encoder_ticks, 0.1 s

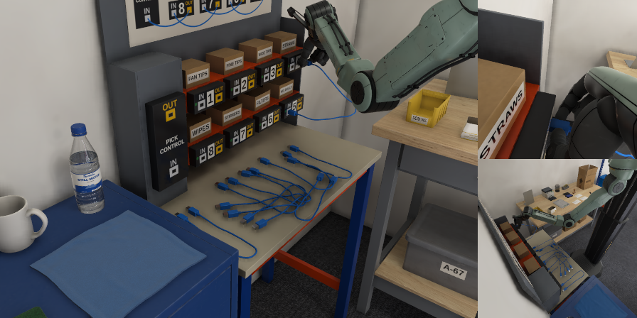R joints 26 39 77 -22 -78 70, 746 -385 253, 44 2 -90, 1 -100 -2, 3, tips 20 41 128, 24 71 131, 8 55 75, -14 52 67. Torso joints 735. Base. Camera -176 830 714, 63 -61 -48, -69 -72 2
2344,2491,2926,1798,1156,2839,3,20,41,128,24,71,131,8,55,75,-14,52,67,735,0,0,2048

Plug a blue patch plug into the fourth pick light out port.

2342,2492,2928,1798,1150,2837,4,20,40,128,24,72,131,8,55,75,-14,52,67,735,0,0,2048
